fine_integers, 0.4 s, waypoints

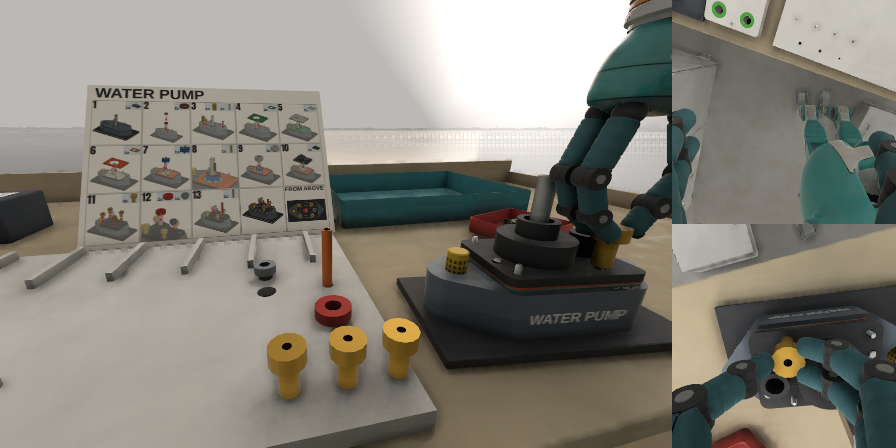R 280 -373 114, -1 0 -100, 45 89 0, 16, tips 0 -16 144, 12 18 146, -12 17 145. L 344 275 398, 0 0 -100, 0 -100 0, 126, tips 0 75 145, 12 -74 147, -12 -74 147. Base. Head -29 18. Camera 190 -45 189, 83 -45 -31, -48 -88 0
27995,-37256,11397,-7223,-30505,55,1612,0,-1603,14422,1151,1760,14554,-1152,1676,14521,34351,27540,39788,31410,31,0,12610,0,7513,14545,1151,-7406,14654,-1152,-7406,14654,0,0,0,-4990,3193

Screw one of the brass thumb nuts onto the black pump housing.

28148,-37194,11395,-7810,-30337,29,148,0,-525,14035,1151,935,14351,-1152,941,14315,34372,27541,39771,31409,31,-4,12610,0,7513,14545,1152,-7406,14654,-1152,-7406,14654,9,2,1,-4960,3173
